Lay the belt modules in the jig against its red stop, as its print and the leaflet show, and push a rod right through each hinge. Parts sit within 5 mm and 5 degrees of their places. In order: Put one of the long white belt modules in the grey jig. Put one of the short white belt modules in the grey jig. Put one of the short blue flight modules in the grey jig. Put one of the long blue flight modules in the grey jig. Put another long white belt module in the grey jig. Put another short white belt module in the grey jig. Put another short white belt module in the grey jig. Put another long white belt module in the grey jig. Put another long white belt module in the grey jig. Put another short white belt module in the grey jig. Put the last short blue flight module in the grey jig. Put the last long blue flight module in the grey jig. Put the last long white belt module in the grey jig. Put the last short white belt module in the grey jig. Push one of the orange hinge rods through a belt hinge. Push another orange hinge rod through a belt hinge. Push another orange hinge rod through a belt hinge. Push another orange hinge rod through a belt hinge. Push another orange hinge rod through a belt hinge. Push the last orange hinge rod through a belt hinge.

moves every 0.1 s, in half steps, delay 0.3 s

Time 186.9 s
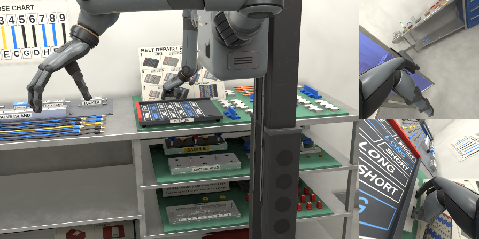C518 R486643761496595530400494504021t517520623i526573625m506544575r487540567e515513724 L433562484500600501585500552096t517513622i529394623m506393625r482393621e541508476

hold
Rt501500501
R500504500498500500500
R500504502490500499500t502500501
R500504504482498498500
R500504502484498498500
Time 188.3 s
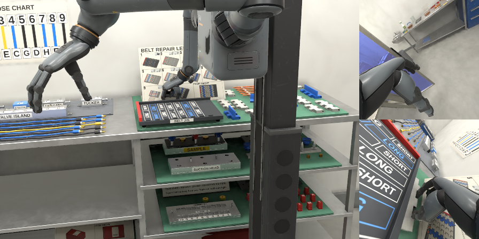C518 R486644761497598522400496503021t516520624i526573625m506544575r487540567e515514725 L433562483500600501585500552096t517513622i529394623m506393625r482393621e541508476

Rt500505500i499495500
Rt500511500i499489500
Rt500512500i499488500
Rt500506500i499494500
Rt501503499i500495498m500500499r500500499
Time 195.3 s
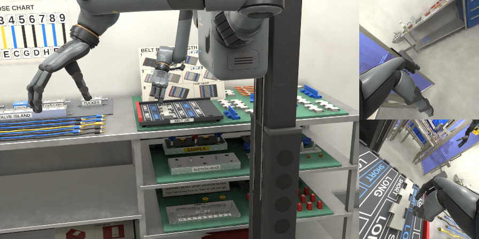C518 R475627705478598497494496400007t518530622i525564622m506544572r487541564e514499718 L433562483500600501585500552096t517513622i529394623m506393625r482393621e541508476

Ri500501500
hold
hold
Rt500499500i500502500
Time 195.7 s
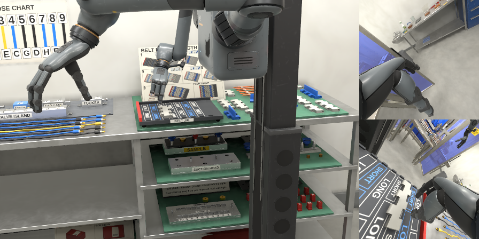C518 R475624705478598497494496400019t517522624i526572625m506544575r487541567e514497717 L433562484500600501585500552096t517513622i529394623m506393625r482393621e541508476

Rt500493501i501509502m500501508r500499504
Rt500482501i502519501m500510530r500501523
Rt500474499i503528498m500538546r499525548
Rt500474497m500553539r496552550
Ri501512498m500548519r495563529
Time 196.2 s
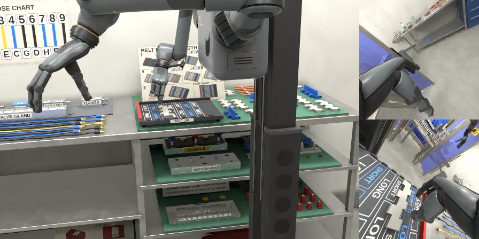C518 R475624705478598497494496400024t517519624i526575626m506544577r487540568e514497717 L433562483500600501585500552096t517513622i529394623m506393625r482393621e541508476

Ri500505499m500524504r497539507
Ri500504499m500515499r499516499
Rr499509498
hold
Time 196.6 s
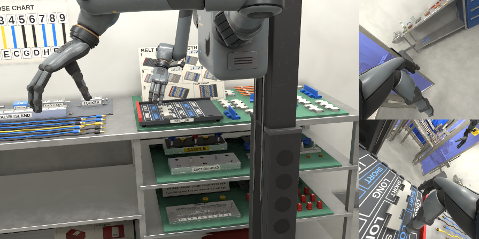C518 R475624705478598497494496400094t517489622i529603624m506597625r483594623e514497717 L433562484500600501585500552096t517513622i529394623m506393625r482393621e541508476

Rm500502500
hold
hold
hold
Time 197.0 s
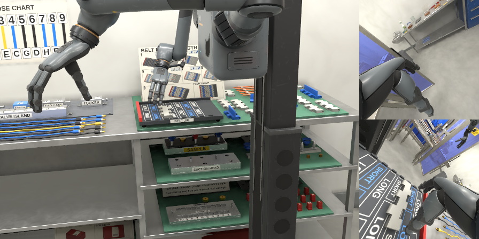C518 R475624705478598497494496400096t517488622i529607623m506607624r482606621e514497717 L433562484500600501585500552096t517513622i529394623m506393625r482393621e541508476

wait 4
R500500500500492498500t500511501i499495501m500494500r501494500
R502500500500484498500t500516501i499490501m500489500r501489500
R504500500500478496500t500516501i499489501m500488500r501487500
R504498498500474496500t500513500i499487500m500488500r501487500
R504498498500468496500t500512500i499487500m500488500r501487500
R506500497502464496500t500506500i499488500m500488500r501487500
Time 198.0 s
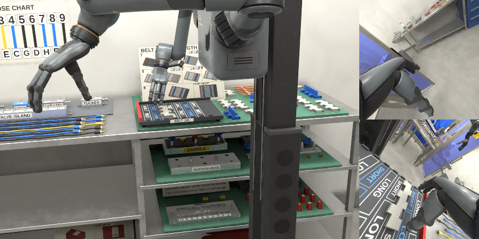C518 R475624705479598496500496400088t517497623i529601625m506602624r483601621e514497718 L433562483500600501585500552096t517513622i529394623m506393625r482393621e541508476

R506500497503462494500i500499500m500497500r500495500
R504498496503462494500t500507500i500498500m500499500r500497500
R504500498502462496500t500501500i500497500m500498500r500498500
R504500496502464496500t500501500m500495500
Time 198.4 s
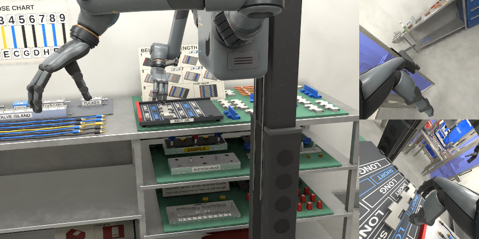C518 R476624704483598493520496402060t517511623i527586625m506588624r484587621e513499718 L433562484500600501585500552096t517513622i529394623m506393625r482393621e541508476

R506498497503462494500t500499500i500496500m500495500
R506498497502462496500t500506500m500499500
R506498497504462496500t501514499i500494500m500498500
R507500495504462496500t500499500i500499500m500499500
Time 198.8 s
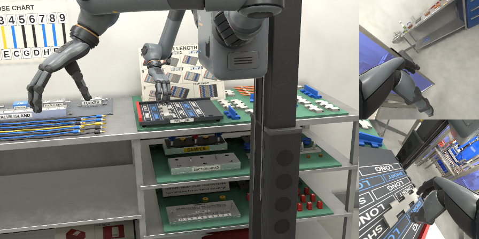C518 R478624703489599490550497414052t517514623i527582625m506583624r484581621e512503720 L433562484500600501585500552096t517513622i529394623m506393625r482393621e541508476

R505500494504462496500i500501500
R504498496504464496500
R504498496504464498500
R507498495504462498500
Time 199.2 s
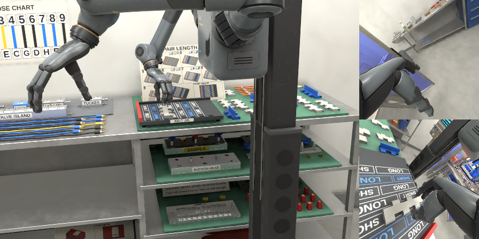C518 R479624703494599491573498432040t517522623i526577625m506580624r484580621e511506721 L433562484500600501585500552096t517513622i529394623m506393625r482393621e541508476

R507498495504462498500
R507500495504462498500
R507500495504462498500
R506498497506462499500
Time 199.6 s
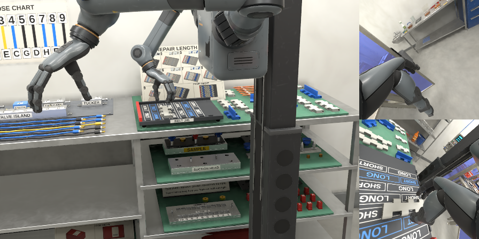C518 R480624702497600492588499452049t517514623i527579625m506580624r484580621e511509722 L433562484500600501585500552096t517513622i529394623m506393625r482393621e541508476

R507498495506462499500
R507500495504464500500
R506500497504468500500
R506498497504472500500
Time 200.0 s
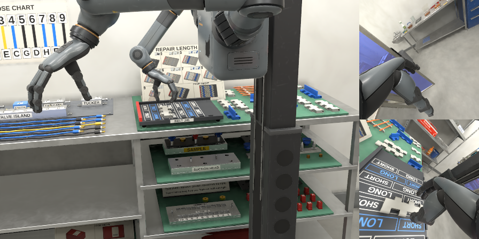C518 R482623701500600496599499483049t517514623i527580625m506580624r484580621e511512723 L433562484500600501585500552096t517513622i529394623m506393625r482393621e541508476

R504498496504478500500
R502500498502486500500
R502500500500492500500
hold
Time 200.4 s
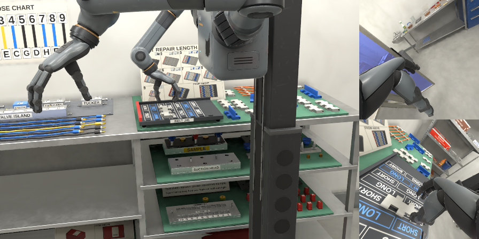C518 R483623700500600499600500508049t517514623i527580625m506580624r484580621e510514724 L433562484500600501585500552096t517513622i529394623m506393625r482393621e541508476

R500500500
hold
R500502500
R498516498500504500500
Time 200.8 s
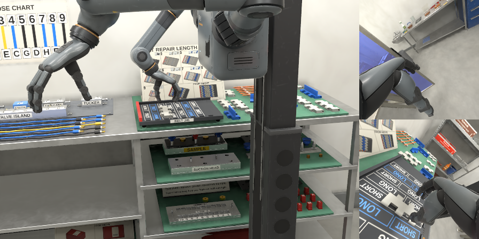C518 R484623700500600500599500516049t517514623i527580625m506580624r484580621e510514724 L433562484500600501585500552096t517513622i529394623m506393625r482393621e541508476

R498532498500506500500
R498544498500506500500
R498550498t500503500i500497500m500497500r500497500e497554508
R498542500t500509500i499492500m500492500r501492500e494542503
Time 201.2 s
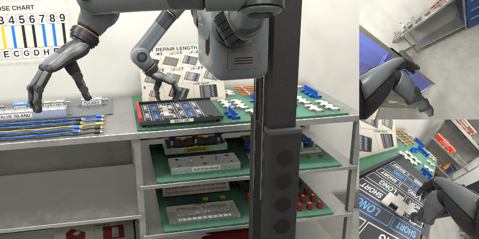C518 R483624700500600500599500515049t517514623i527580625m506580624r484580621e510516724 L433562483500600501585500552096t517513622i529394623m506393625r482393621e541508476

R498528500t500512500i499488500m500488500r501488500
R500514498t500503500i500498500m500499500r501494500
Rt501504499i500499499m500501499r500497500
Rt501506499i500499499
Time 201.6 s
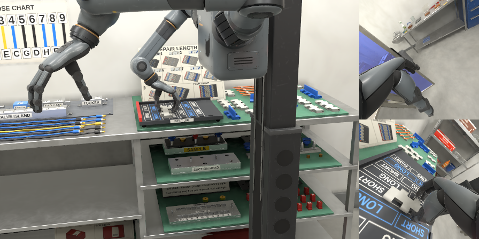C518 R483633700500600500599500512047t517515623i526578625m506578624r485579621e510527726 L433562484500600501585500552096t517513622i529394623m506393625r482393621e541508476

Rt501509498i500494499m500497499r500497500
Rt500509499i499493499m500496500
Rt500509499i499492499
R500496500t501510499m500496500
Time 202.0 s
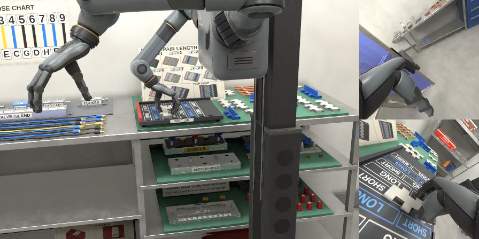C518 R483636699500600500599500512035t517522623i526573624m506574624r485570621e510529726 L433562483500600501585500552096t517513622i529394623m506393625r482393621e541508476

R500484500t501512498i499491499r500499500
R498472500t502514497m500495499r500498500
R490466495500498500500t502514497i499491499m500494499r500497500
R483468488502494500500t501511497i499493498r500497500
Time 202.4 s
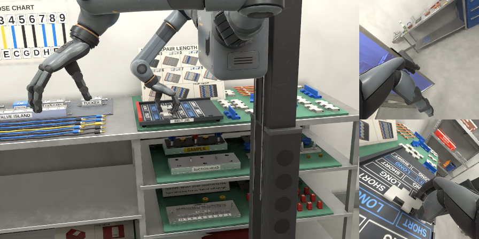C518 R483636699500600500599500512033t516523623i526572624m506573624r486568621e510528726 L433562484500600501585500552096t517513622i529394623m506393625r482393621e541508476

R469492485502494498500t501511497i499491498m500493498
R461518486500496498500t501513497r500498500
R465528492t502514496i499490497m500492498
R476524498t502515496i499489497
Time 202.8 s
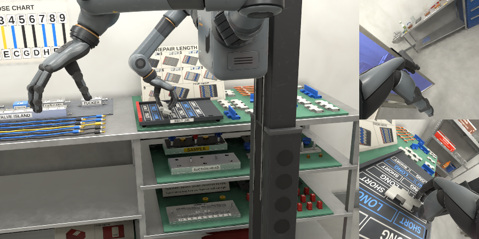C518 R481629698500600500599500514024t517529623i525568625m506571625r486565621e509524725 L433562484500600501585500552096t517513622i529394623m506393625r482393621e541508476

R488514499t502513497i499490498r500499500
Rt502512497i499492498m500493498
Rt502510497i499493498
Rt502508498i500494498m500494498
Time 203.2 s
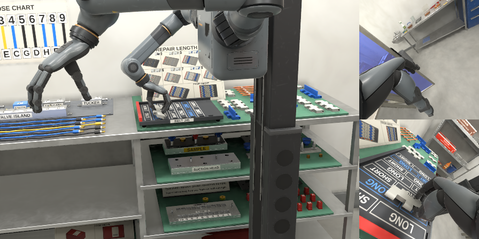C518 R474634696501600500599499516024t516529623i525568625m506571625r486563621e506535725 L433562484500600501585500552096t517513622i529394623m506393625r482393621e541508476

Rt501505499i500496499m500495499
R498504500500500498500
R496506500501500494500t501508498i500494499m500494499
R494506499501502488500
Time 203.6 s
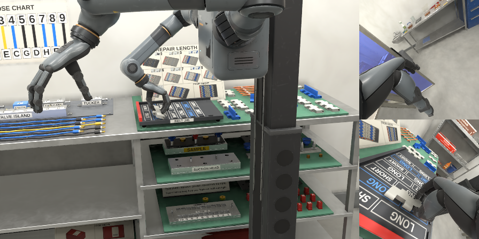C518 R474634696501600501599499516024t516529623i525568625m506571625r486562621e506535725 L433562483500600501585500552096t517513622i529394623m506393625r482393621e541508476

R492508499503502486500
R492508501504502484500t501507499i500495499m500495499
R492508501504502484500t501505499i500496499
R494508501501502486500t501504499i500497499m500496499
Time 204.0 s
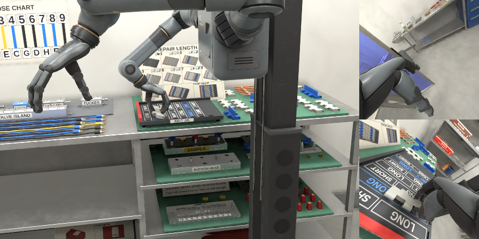C518 R473634696507600501599493516024t516528623i525567625m506570625r486562621e505539725 L433562483500600501585500552096t517513622i529394623m506393625r482393621e541508476

R496506502501502490500t501503499
Rt501500500i500500499m500498499r500503500
R498504500t501495500i500505500m500502499r499509500
Rt500491500i501508500m500505499r499511500
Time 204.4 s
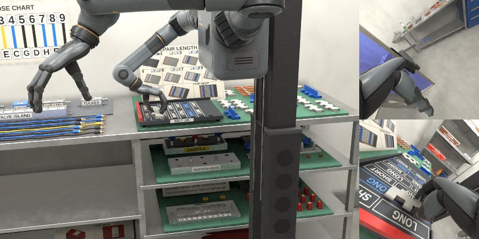C518 R472634696519598504597480514025t516528623i525567625m506570625r486562621e501546722 L433562483500600501585500552096t517513622i529394623m506393625r482393621e541508476

Rt500491500m500506500r499510500
Rt500494500i500505500
Rr500503500
hold
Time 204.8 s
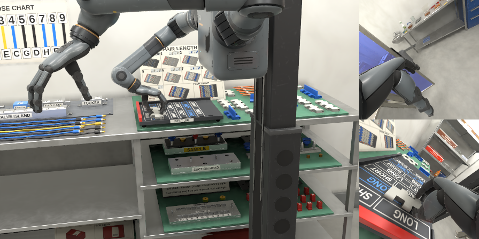C518 R472635696521598504597479514032t517523623i526571624m506572624r485570621e500547722 L433562483500600501585500552096t517513622i529394623m506393625r482393621e541508476

hold
R502502500500498504500t500499501
R504502500499498508500
R506504501497500512500
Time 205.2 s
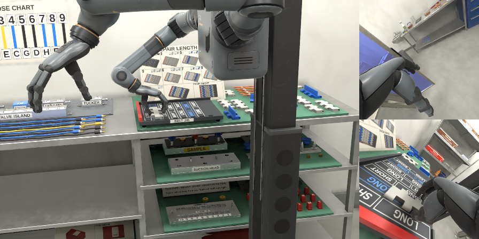C518 R472635696521598504597479514042t517518623i526576624m506576624r485576621e500547722 L433562483500600501585500552096t517513622i529394623m506393625r482393621e541508476

R506504503494500516500
R508506501494498517500
R506506501496498518500
R506504501496498516500
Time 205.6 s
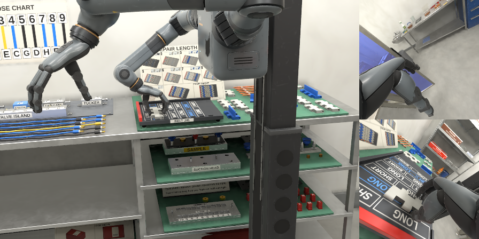C518 R472635696514599502598486514042t517518624i526576624m506576624r485576621e502544723 L433562483500600501585500552096t517513622i529394623m506393625r482393621e541508476

R506502501497498514500
R506498503500500522500
R506494503503504532500
R510494505502504536500m500499500
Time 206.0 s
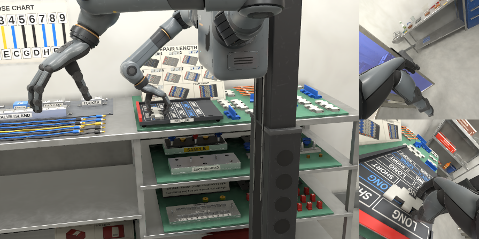C518 R473636696501600499599499516042t517517624i526576624m506576624r485576621e506538725 L433562484500600501585500552096t517513622i529394623m506393625r482393621e541508476

R509494507502502534500
R504494521501502528500
R501496534500502518500
R498498538501500508500
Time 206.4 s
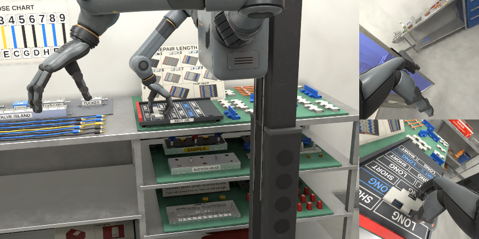C518 R474635697477597501596522514042t517517624i526576624m506575624r485576621e510525726 L433562483500600501585500552096t517513622i529394623m506393625r482393621e541508476

R495500532
R496500518
hold
hold
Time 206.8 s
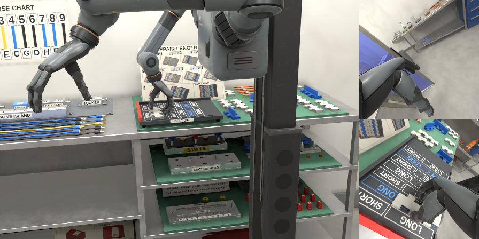C518 R474634703466594502593533514042t517517624i526576624m506575624r485576621e511513724 L433562484500600501585500552096t517513622i529394623m506393625r482393621e541508476

hold
R494500497
R486500497
R470500495
R456500494
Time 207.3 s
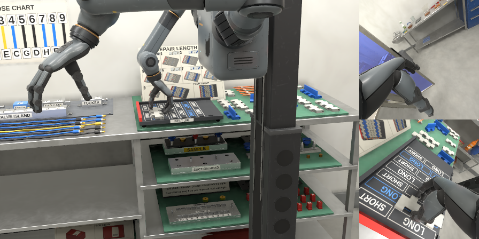C518 R473634705466594502593533514042t517517624i526576624m506575624r485576621e511513723 L433562483500600501585500552096t517513622i529394623m506393625r482393621e541508476

R460500494
R474500495
R482500496
R486500499
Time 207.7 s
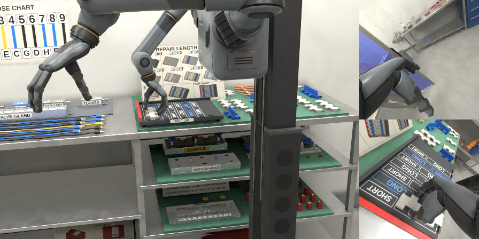C518 R466634704466594502593533514042t517517624i526576624m506575624r485576621e510518725 L433562484500600501585500552096t517513622i529394623m506393625r482393621e541508476

R492500499
hold
hold
R506482501
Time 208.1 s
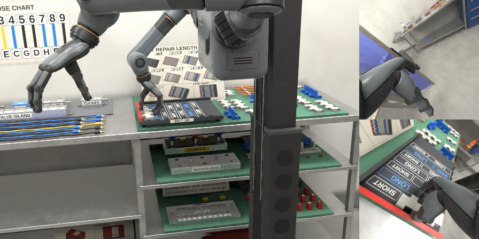C518 R463634703466594502593533514042t517517624i526576624m506575624r485576621e510522725 L433562483500600501585500552096t517513622i529394623m506393625r482393621e541508476

R514462501
R528448503
R542448504500498498500t500498499i500502500m500503500r500503500
R570468505499496494500t500497499i500503500m500504500r500504500
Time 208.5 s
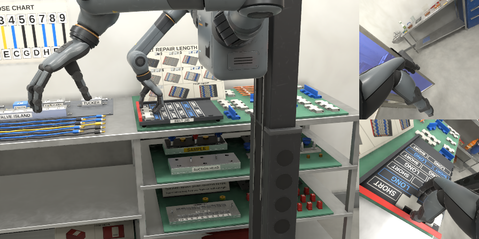C518 R463632703466594502593533514042t517517624i526576624m506575624r485576621e510520725 L433562484500600501585500552096t517513622i529394623m506393625r482393621e541508476

R594490508499496492500
R603502511499496492500t500498500m500502500
R605506511499496490500
R605506511499494490500
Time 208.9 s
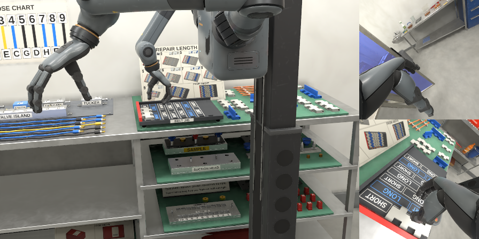C518 R475623704469595502594531515047t517515623i526578624m506578624r485579621e510501719 L433562483500600501585500552096t517513622i529394623m506393625r482393621e541508476

R607504511501494490500
R606504509501496490500
R606504509499496490500
R606504509499496490500
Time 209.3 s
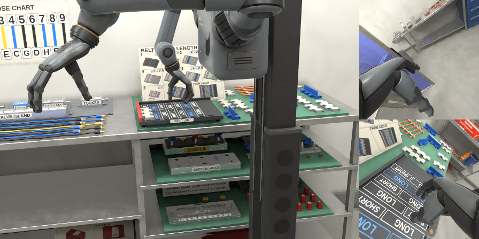C518 R499624707475597500595525519049t517514623i526579624m506580624r484580621e510491712 L433562484500600501585500552096t517513622i529394623m506393625r482393621e541508476

R607504511501496490500
R606506509501496490500
R606504509501494490500
R608504509501496488500
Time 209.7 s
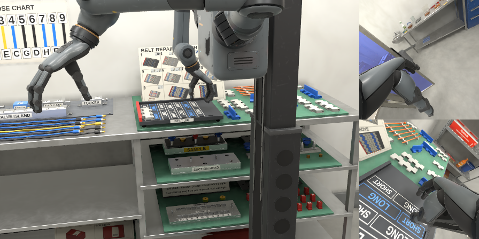C518 R522625708481598499596518522049t517514623i526579624m506580624r484580621e509488710 L433562483500600501585500552096t517513622i529394623m506393625r482393621e541508476

R606504509501496488500
R605504511501496490500
R605504511501496490500
R604506509501496490500
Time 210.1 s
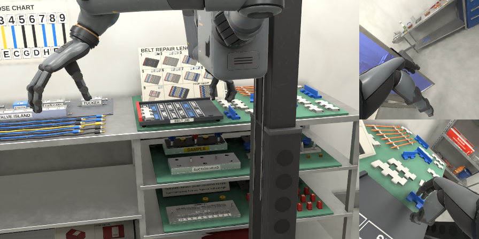C518 R543626710487599499596513525049t517514623i526579624m506580624r484580621e508492712 L433562483500600501585500552096t517513622i529394623m506393625r482393621e541508476

R600506508501496490500
R588512509501496490500
R572520507503496492500
R544530504
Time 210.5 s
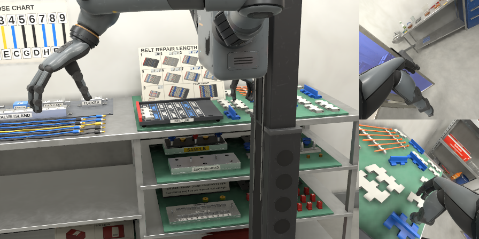C518 R569627712495600499596505528049t517514623i526579624m506580624r484580621e511500718 L433562484500600501585500552096t517513622i529394623m506393625r482393621e541508476

R518532500
R504522500500500498500
hold
hold
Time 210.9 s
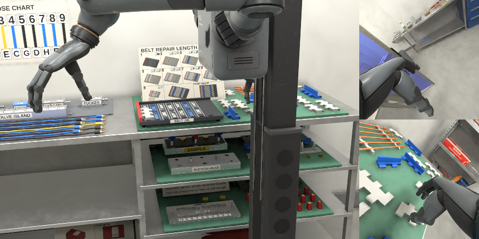C518 R582632713499600500595501530049t517514623i526579624m506580624r484580621e517510724 L433562484500600501585500552096t517513622i529394623m506393625r482393621e541508476

hold
R494512495
R491524493500502500500
R492534495
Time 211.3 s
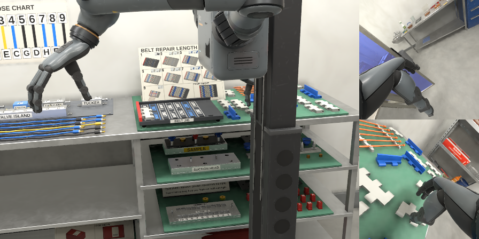C518 R582634713499600500595501530049t517514623i526579624m506580624r484580621e518513725 L433562484500600501585500552096t517513622i529394623m506393625r482393621e541508476

R496536498t500503500i500497500m500497500r500497500
R498530500t500509500i499492500m500492500r501492500
R500522500t500512500i499489500m500488500r501488500
R500512500t500505500i500499500m500499500r500495500
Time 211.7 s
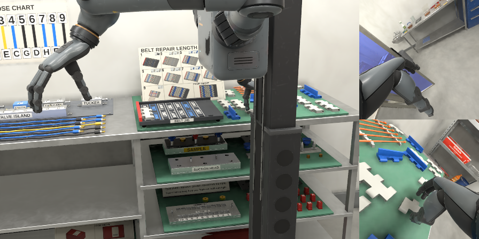C518 R581640712499600500596501529049t517514623i526579624m506580624r484580621e519517726 L433562484500600501585500552096t517513622i529394623m506393625r482393621e541508476

Rt501510498i500496499m500499499r500496500
Rt502517496i499493498m500498499r500499500
Rt501517496i499490498m500495499
Rt501517496i499488498m500493499r500498500
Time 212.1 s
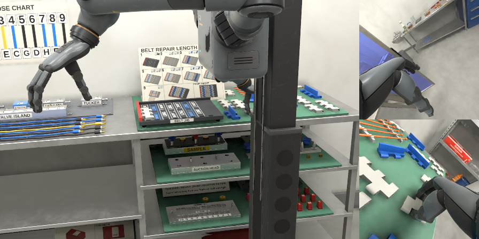C518 R581644712500600500596501529035t517521624i526573624m506573625r485570621e521521727 L433562483500600501585500552096t517513622i529394623m506393625r482393621e541508476

Rr500497500
R500498500t502517496m500493498
R500482500
R500462500
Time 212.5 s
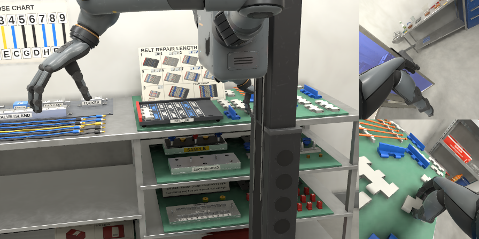C518 R581644712500600500596501529032t516524623i526572624m506573624r485569621e521521727 L433562484500600501585500552096t517513622i529394623m506393625r482393621e541508476

R496442502
R486432503
R453444507500502500500
R418464514500504500500
